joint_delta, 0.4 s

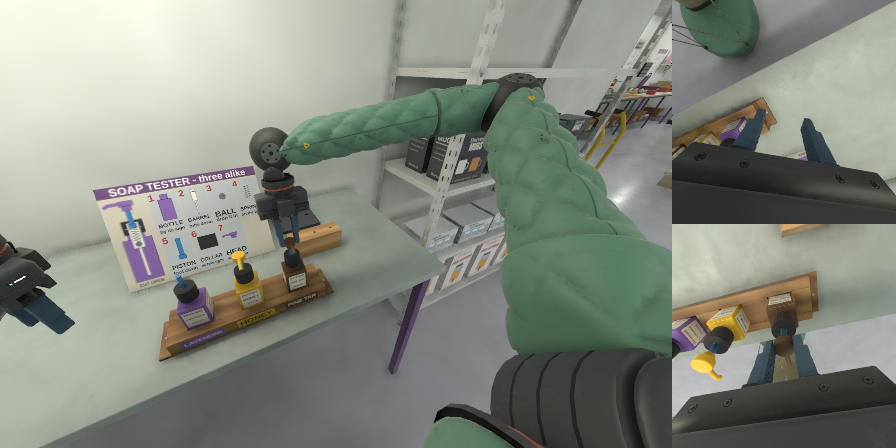R joints 115 44 -107 125 -66 83 75, 570 -121 196, -17 0 -98, 0 -100 0, 26. L joints 102 68 -88 136 -77 96 -149, 519 284 212, 0 0 -100, 61 79 -1, 51. Torso joints 624. Base. Camera 138 -37 541, 73 -36 -57, -44 -90 0

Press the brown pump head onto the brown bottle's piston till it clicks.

R504502505501505505502492 L501501501501502501501500 B500500500
